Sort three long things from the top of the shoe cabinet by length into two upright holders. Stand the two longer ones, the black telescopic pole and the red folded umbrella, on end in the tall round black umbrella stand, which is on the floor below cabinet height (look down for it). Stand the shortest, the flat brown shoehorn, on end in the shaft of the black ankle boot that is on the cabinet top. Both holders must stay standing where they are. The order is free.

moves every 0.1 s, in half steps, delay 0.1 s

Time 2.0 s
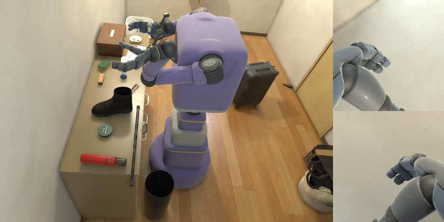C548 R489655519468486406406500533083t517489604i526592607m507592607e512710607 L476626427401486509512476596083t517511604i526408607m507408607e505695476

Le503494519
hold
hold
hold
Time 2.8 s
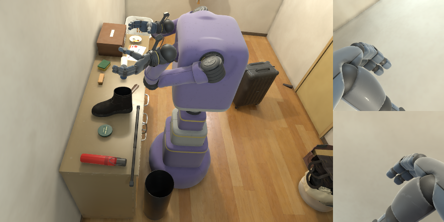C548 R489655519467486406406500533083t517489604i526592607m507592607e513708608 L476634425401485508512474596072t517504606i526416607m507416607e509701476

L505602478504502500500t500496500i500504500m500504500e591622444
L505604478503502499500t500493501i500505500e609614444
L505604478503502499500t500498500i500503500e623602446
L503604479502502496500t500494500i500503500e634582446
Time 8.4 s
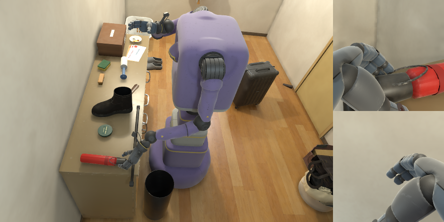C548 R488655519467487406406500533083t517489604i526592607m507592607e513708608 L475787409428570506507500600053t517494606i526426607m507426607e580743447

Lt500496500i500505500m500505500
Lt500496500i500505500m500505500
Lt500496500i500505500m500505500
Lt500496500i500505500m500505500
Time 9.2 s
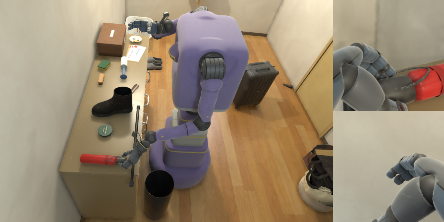C548 R488655519467487406406500533083t517489604i526592607m507592607e513708608 L475787409428570506508500600041t517491606i526435607m507435607e580743447

Li500506500
hold
hold
Li500506500
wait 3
Lt500496500i500503499m500502499
Lt500491499i500507498m500504499
Lt500486498i500510497m500506498
Lt500486498
Lt500486498i500510497m500506498
Lm500506499
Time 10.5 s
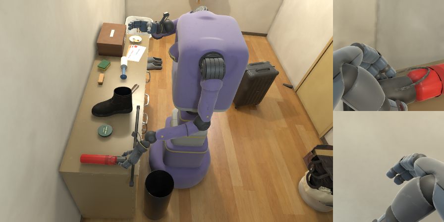C548 R488655519467487406406500533083t517489604i526592607m507592607e513708608 L475787409428570506508500600037t518490605i526437607m507437607e580743447

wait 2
L498470499499500493500
L494444499498500486500
L488428501498500484500
L487422505499500482500
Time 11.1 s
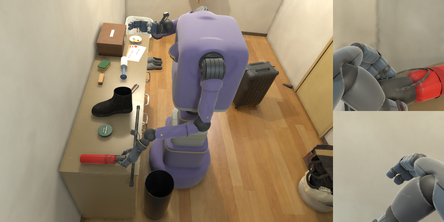C548 R488655519467487406406500533083t517489604i526592607m507592607e513708608 L474782408432573505508500600037t518490605i526438606m507438606e580742444

L483420503499500482500e466490469
L479422504497500481500
L474424504498500479500
L472426505498500479500
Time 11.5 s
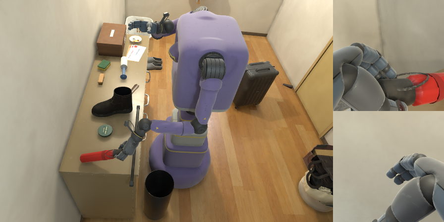C548 R488655519467487406406500533083t517489604i526592607m507592607e513708608 L471766409443582504507500600037t518490605i526438606m507438606e573740439

L467428505498500479500
L461430504499500478500
L456436504499500478500e410464486
L452438505499500478500
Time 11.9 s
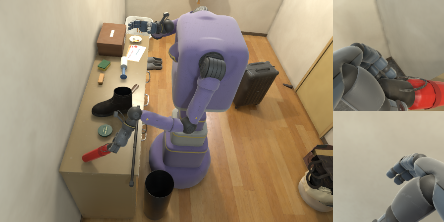C548 R488655519467487406406500533083t517489604i526592607m507592607e513708608 L463751409458591503507500600036t518490605i526438606m507438606e557736436

L445444506500500476500
L441450509500502476500
L439460510498502475500
L439466508497500477500
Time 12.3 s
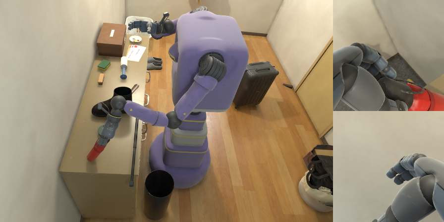C548 R488655519467487406406500533083t517489604i526592607m507592607e513708608 L451740410475597502508500600036t518490605i526438606m507438606e536726436

L456464504498500484500t498486499m500505499
L474456504500500491500
L489448504500500496500
L499444502500502500500
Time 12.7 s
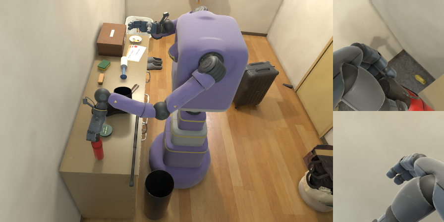C548 R488655519467487406406500533083t517489604i526592607m507592607e513708608 L441733411489599501508500600036t518490606i526438606m507438606e522714438

R499502508503498503500 L504454500500512500500
R495508515505496504500 L510468498501522498500
R492510518507496503500 L516474498501528498500
R491510520509496504500 L524476495501532498500
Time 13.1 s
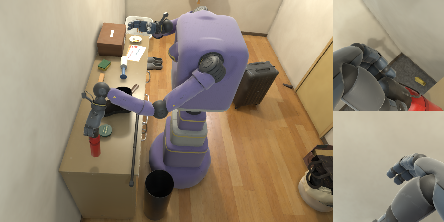C548 R488656520469488406405498532083t517489604i526592607m507592607e514708612 L441725411491600501514500599036t517490606i526438606m507438606e521711437

R491510520509496504500 L534478493502534496500
R492512518506494505500 L539482491502534496500
R492510518506494505500 L545484492501532498500e540512461
R491510520509496504500 L549486493502532496500
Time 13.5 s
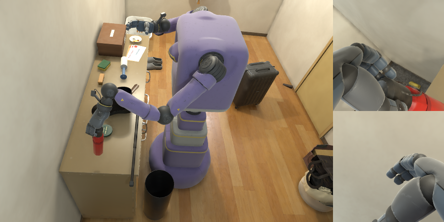C548 R485659524473493404404493528083t517489604i526592607m507592607e516707620 L448721409494600505540498591036t517490606i526438606m507438606e527714430

R492510518509496504500 L553486493502534496500
R492512518507496503500 L557488495502534496500
R492510518506496505500e512484536 L560490494500532496500
R492510518508494506500e512482536 L563492496500532496500
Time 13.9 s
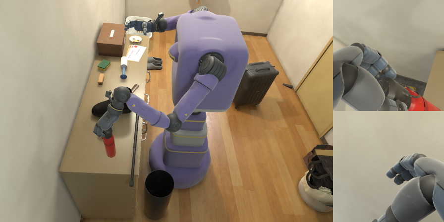C548 R483662528476498403404488524083t517489604i526592607m507592607e519705628 L459719408498600507562496578036t517490606i526438606m507438606e538717422

R492510518509494504500e511484534 L565492496500532496500
R492510518507496503500e511486529 L567494497501532494500
R492510518506496505500 L568494500501534494500
R492510518508496506500 L570494501500534496500e561500471
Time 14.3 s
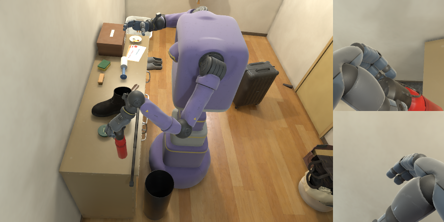C548 R480665531480503402403484519083t517489604i526592607m507592607e521701635 L473719406503600506579494561036t517490606i526438606m507438606e550720416

R492512518509494504500 L573494504500532496500e573486458
R492512518509494504500 L573496504501532494500e580476455
R491512520509496504500 L574496507501532494500e580472459
R489510519509496504500 L572498510501532494500e578472467
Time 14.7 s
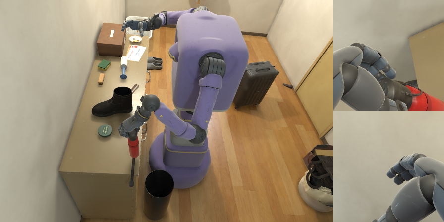C548 R478668535484509402403479514083t517489604i526592607m507592607e524698641 L489719407509600505592490538036t517490606i526438606m507438606e566718408

R491510520508494506500 L571498512501532494500e573478480
R490512522508494506500 L570498514501534494500e562492495
R489514524509494504500 L571502517501534494500e560492498
R488514523509494504500 L571504519500532491500e559490500
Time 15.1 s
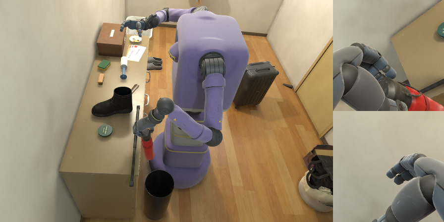C548 R476672539487515402404475509083t517489604i526592607m507592607e527694646 L505719409513599502598487514036t517490606i526438606m507438606e583714404

R488514523510494507500 L566504519500532491500e557484499
R488516523512494508500 L563508522500532491500e551490503
R487518525513492506500 L558514522500532491500e542500510
R483518528515492507500 L548518519500530491500e534504513
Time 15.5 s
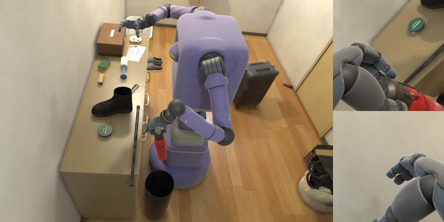C548 R472676544491522403405470502083t517489604i526592607m507592607e530689651 L519722413519598498598481490036t517490606i526438606m507438606e596712405

R485518528512492508500 L533522515501524492500
R489516524510494507500 L519522511501518494500
R494508513 L509512504500510496500
hold
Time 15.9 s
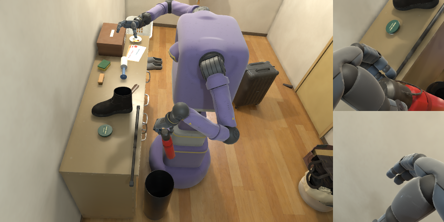C548 R469680549495531405406466493083t517489604i526592607m507592607e532682655 L527727416523597494593476471036t517490606i526438606m507438606e602713408

L502496501
hold
hold
hold
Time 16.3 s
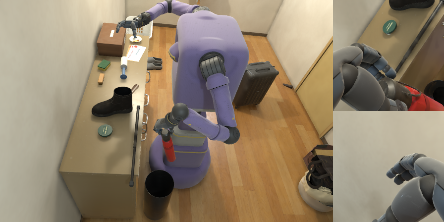C548 R468680550495532405406466493083t517489604i526592607m507592607e532681655 L527727416524597494592475470036t517490606i526438606m507438606e602713407

R504496502
R505496502
R505496502 L502496501
hold
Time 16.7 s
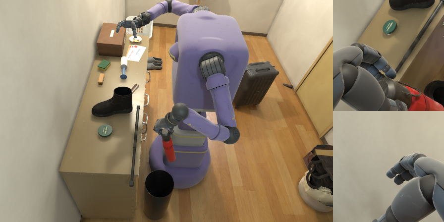C548 R469680550495532405406466493083t517489604i526592607m507592607e532681655 L527727416524597494592475470036t517490606i526438606m507438606e602713407

hold
hold
R502502501 L502500501
R502508501e498512499 L502506501e497508497
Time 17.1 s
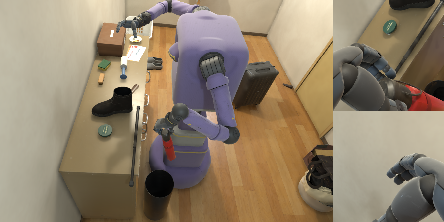C548 R469680550495531405406466493083t517489604i526592607m507592607e532681655 L527727416524597494592475470036t517490606i526438606m507438606e602713407

R502516501e498524499 L502514501e495516496
R501522503e498534499 L502520501e495522496
R503528503e498542499 L502526501e497528497
R504536502e497548501 L503534503e496536498
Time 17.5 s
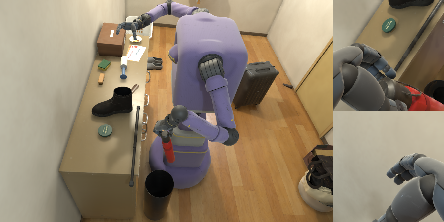C548 R469684550495532405406466493083t517489604i526592607m507592607e532686655 L527731416524597494592475470036t517490606i526438606m507438606e602717407

R502542501e496554498 L503540503e496542500
R502548501e496560498 L502546501e498544504
R502552501e499564497 L502550501499500497500t498486498m500504500e500544504
R502544501e498554499 L502540501e499538502
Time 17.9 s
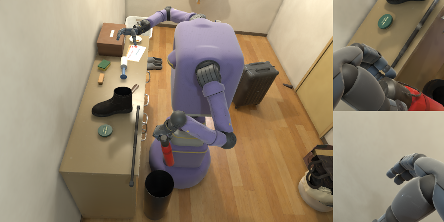C548 R468694550495532405406466493083t517489604i526592607m507592607e531698655 L527741416524597494592475470036t517490606i526438606m507438606e602726408

R504536502501500498500e496546500 L502534501e497534501
R504532502e496544500 L502532501500500500500e498534499
R501536503500500500500e496546500 L502534501e497538501
R502540501e496548500 L502536501e497538501
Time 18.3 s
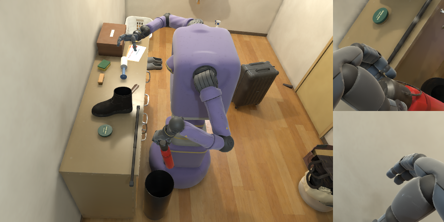C548 R469703550496532405406467493083t517489604i526592607m507592607e531710655 L527751416525597494592474470036t517489606i526437607m507437607e602735409

R502538501e496548500 L502534501e497538501
R502534501e496546500 L502532501e497536501
R502534501e496546500 L502532501e497534501
R504534502e496546500 L502534501e497534501
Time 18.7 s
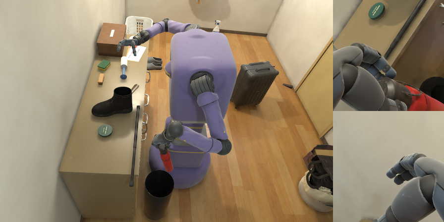C548 R468712550496532405406466493083t517489604i526592607m507592607e530720655 L527759416525597494592474470036t517489606i526437607m507437607e602743410

R504536502e495546502 L502534501e497536501
R501536503e493548501 L502534501e497538501
R502540501e494552499 L502538501e497540503
R502538501e494552499 L501536503e497538503
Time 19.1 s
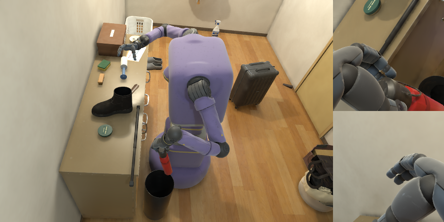C548 R468720550496532405406466493083t517489604i526592607m507592607e529731656 L527767416525597494592475470036t517489606i526437607m507437607e602752411

R502536501e494548499 L502534501e497536503
R502536501e493548501 L502534501e497534503
R502536501e493548501 L502534501e497536503
R502538501e494550499 L502536501e497536503
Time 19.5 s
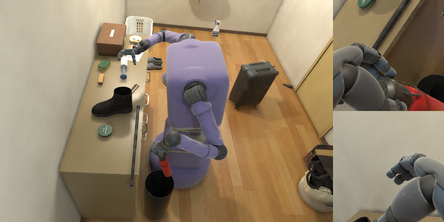C548 R468730550496532405406466493083t517489604i526592607m507592607e528742656 L527777416525597494592474470036t517489606i526437607m507437607e602760413

R502538501e494550499 L502536501e498536504
R504536502e493550501 L502534501e497536503
R504536502e491550500 L502534501e497536503
R502540501e492554499 L502538501e498538505
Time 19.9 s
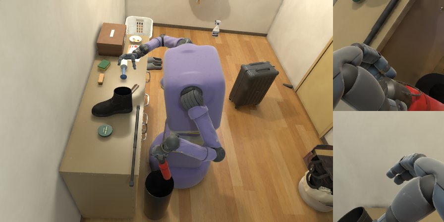C548 R468739550496532405406466493083t517489604i526592607m507592607e526753656 L527785416525597494592474470036t517489606i526437607m507437607e602768414

R502540501e492556499 L502540501e497538507
R502540501e492556499 L502538501e498536505
R504536502e491554500 L502536501e496536505
R504538502e492554499 L504538502e497536507
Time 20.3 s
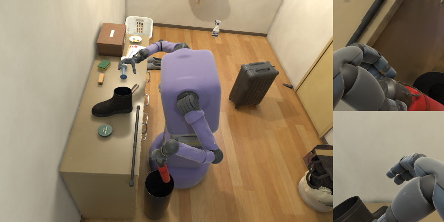C548 R468748550496532405406466493083t517489604i526592607m507592607e525765656 L527795416525597494592475470036t517489606i526437607m507437607e603777416

R503540499e492556499 L504538502e499534508
R502538501e492554499 L502536501e498532505
R504538502e492556499 L502536501e497534507
R504536502e492562494 L502534501e497532507
